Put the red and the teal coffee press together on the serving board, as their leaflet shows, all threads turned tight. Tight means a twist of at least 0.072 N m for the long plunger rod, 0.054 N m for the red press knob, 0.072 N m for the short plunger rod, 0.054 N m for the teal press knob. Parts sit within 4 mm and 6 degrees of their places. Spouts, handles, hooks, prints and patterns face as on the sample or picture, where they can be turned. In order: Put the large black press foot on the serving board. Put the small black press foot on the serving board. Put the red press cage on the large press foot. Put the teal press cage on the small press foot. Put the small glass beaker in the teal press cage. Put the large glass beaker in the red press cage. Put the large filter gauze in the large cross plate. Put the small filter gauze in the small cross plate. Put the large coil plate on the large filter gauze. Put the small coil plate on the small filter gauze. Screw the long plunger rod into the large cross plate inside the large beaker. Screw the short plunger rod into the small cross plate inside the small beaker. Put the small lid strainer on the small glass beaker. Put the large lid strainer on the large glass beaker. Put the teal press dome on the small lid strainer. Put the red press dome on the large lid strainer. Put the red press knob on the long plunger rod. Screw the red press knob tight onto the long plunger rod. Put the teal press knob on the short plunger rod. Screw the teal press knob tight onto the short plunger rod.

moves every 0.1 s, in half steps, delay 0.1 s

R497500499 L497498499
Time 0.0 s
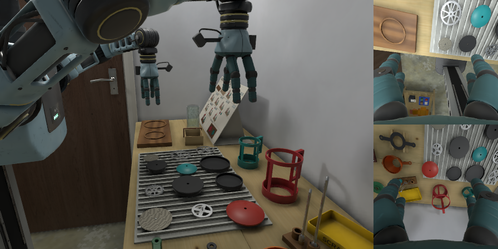C518 R526526387500600500472500596112t519434631i519566631m481566631r481434631e473485333 L466549477500600500528500404112t519566631i519434631m481434631r481566631e405507521

hold
hold
L499500498
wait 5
R496498497
hold
R496496497
R496498497
hold
hold
hold
R497494499 L497494499
R497484499e502488504 L497484499e502486499
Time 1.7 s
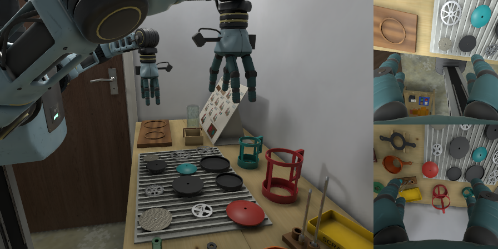C518 R526526387500600500472500596112t519434631i519566631m481566631r481434631e473485333 L466549477500600500528500404112t519566631i519434631m481434631r481566631e405507521

R497470499e502472504 L497470499e502470499
R497456499e502458504 L499454498e502456499
R498442496e500450504 L497442499e504448498
R498436496e501446506 L499436498e504446498
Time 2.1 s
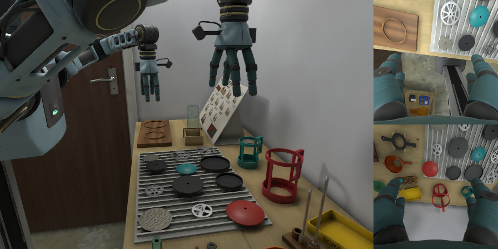C518 R526522387500600500472500596112t519434631i519566631m481566631r481434631e473481333 L466545477500600500528500404112t519566631i519434631m481434631r481566631e405503521

R497440499e500446504 L497440499e504446498
R497442499e502448504 L497442499e504446498
R497446499e502448504 L497446499e502446499
R499448498e502448504 L499448498e502446499
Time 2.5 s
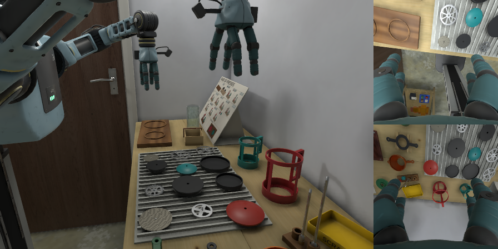C518 R526511387500600500472500596112t519434631i519566631m481566631r481434631e473472333 L466534477500600500528500404112t519566631i519434631m481434631r481566631e405493521

R499446498e502448504 L499446498e502446499
R499446498e502448504 L497446499e502446499
R496446497e501448502 L497446499e502448499
R496448497e501450502 L497448499e502450499
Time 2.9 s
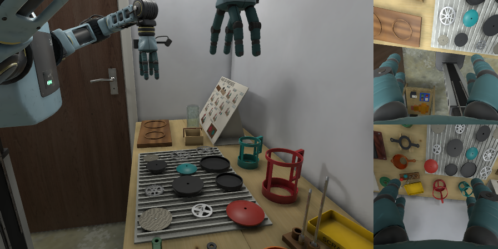C518 R526502387500600500472500596112t519434631i519566631m481566631r481434631e473462333 L466525477500600500528500404112t519566631i519434631m481434631r481566631e405484521

R497450499e501452502 L496450497e502450499
R497456499e503452501 L498456496e502452499
R497468499e504460500 L499466498e503458501
hold
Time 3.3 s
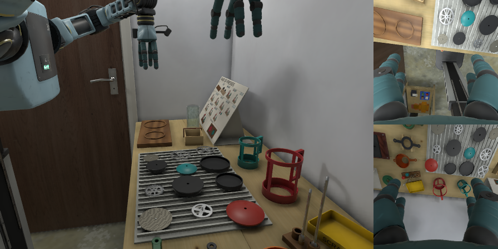C518 R526493387500600500472500596112t519434631i519566631m481566631r481434631e473454333 L466516477500600500528500404112t519566631i519434631m481434631r481566631e405475521

hold
hold
R499496498
B501502505
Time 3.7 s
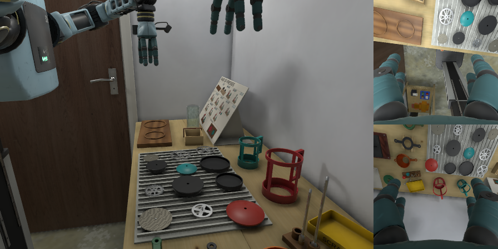C518 R526491387500600500472500596112t519434631i519566631m481566631r481434631e473451332 L466514477500600500528500404112t519566631i519434631m481434631r481566631e405472521

B503507517
R496498502 B505514532
B506521547
B507527559
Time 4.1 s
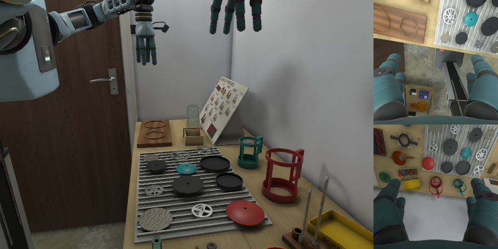C518 R527491395500600501467499594112t519434631i519566631m481566631r481434631e477451340 L462514483500600501533501406112t519566631i519434631m481434631r481566631e399472525

B509530566
B509531569
B509530567
B508527561
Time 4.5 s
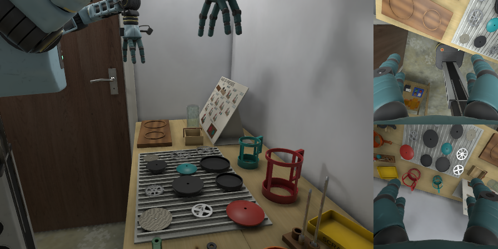C518 R523491438500600500450500586112t519434631i519566631m481566631r481434631e485450372 L443514511500600500551500414112t519566631i519434631m481434631r481566631e373472539

B507523552
B505517540
B503510524
B502504510
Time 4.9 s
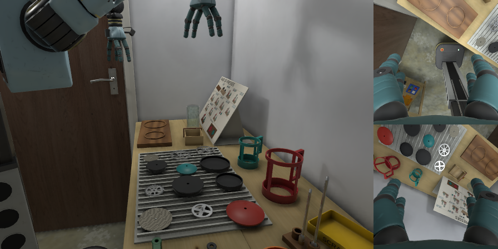C518 R514491471500600499436500577112t519434631i519566631m481566631r481434631e487450399 L423514530500600499564500423112t519566631i519434631m481434631r481566631e350472546

B503504511
B508508525
B513514541
B516519554
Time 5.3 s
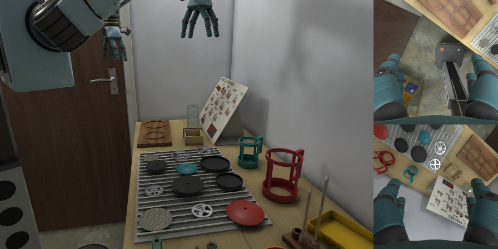C518 R512491478500600500433499574112t519434631i519566631m481566631r481434631e488451408 L419513533500600501568501426112t519566631i519434631m481434631r481566631e344472547

B519523564
B520524569
B520524569
L499496489 B519523565
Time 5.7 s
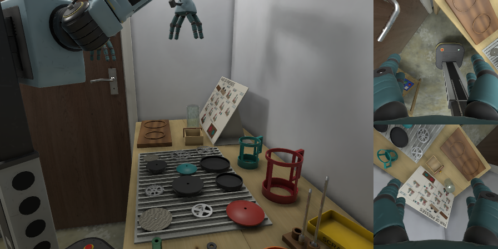C518 R499491516500600499420500560112t519434631i519566631m481566631r481434631e489450441 L396514553500600499580500440112t519566631i519434631m481434631r481566631e321472551

B517520558
B514516547
B510511533
B505506517
